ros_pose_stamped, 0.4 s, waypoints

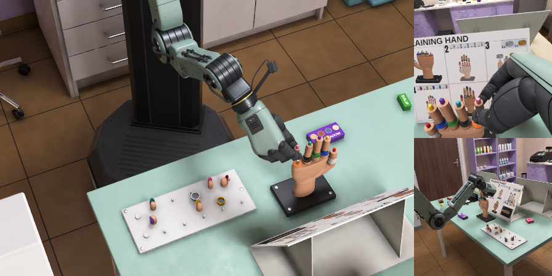R 549 453 224, -17 62 -77, 97 26 0, 1, tips 20 42 148, 22 70 150, 8 54 76, -13 52 67. Base. Camera 1562 367 1562, -60 -8 -79, -14 99 1
pose: {position: {x: 0.5494, y: 0.4533, z: 0.2238}, orientation: {x: -0.573, y: -0.746, z: -0.206, w: 0.270}}
gripper: {position: 0.0012}
thumb: {thumb_x: 0.0197, thumb_y: 0.0418, thumb_z: 0.1482}
index: {index_x: 0.0220, index_y: 0.0700, index_z: 0.1500}
middle: {middle_x: 0.0080, middle_y: 0.0542, middle_z: 0.0761}
ring: {ring_x: -0.0134, ring_y: 0.0522, ring_z: 0.0675}
base: {forward: 0.0000, left: 0.0000, turn_left: 0.000}

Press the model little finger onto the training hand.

pose: {position: {x: 0.5449, y: 0.4617, z: 0.2079}, orientation: {x: -0.573, y: -0.745, z: -0.208, w: 0.271}}
gripper: {position: 0.0000}
thumb: {thumb_x: 0.0221, thumb_y: 0.0538, thumb_z: 0.1444}
index: {index_x: 0.0237, index_y: 0.0582, index_z: 0.1461}
middle: {middle_x: 0.0079, middle_y: 0.0534, middle_z: 0.0766}
ring: {ring_x: -0.0134, ring_y: 0.0523, ring_z: 0.0675}
